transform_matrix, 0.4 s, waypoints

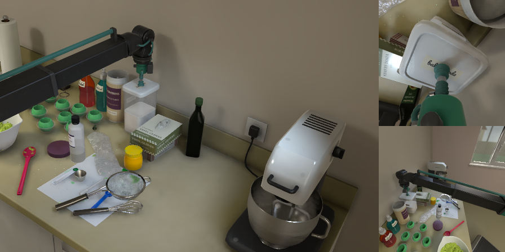R 883 607 200, 0 0 -100, 8 100 0, 0. Camera 654 -818 948, 25 81 -54, 97 -23 9
matrix: -0.997 0.079 -0.003 0.883 0.079 0.997 -0.002 0.607 0.003 -0.002 -1.000 0.200; gripper: 0.000

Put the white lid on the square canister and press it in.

matrix: -0.997 0.079 -0.003 0.884 0.079 0.997 -0.002 0.607 0.003 -0.002 -1.000 0.174
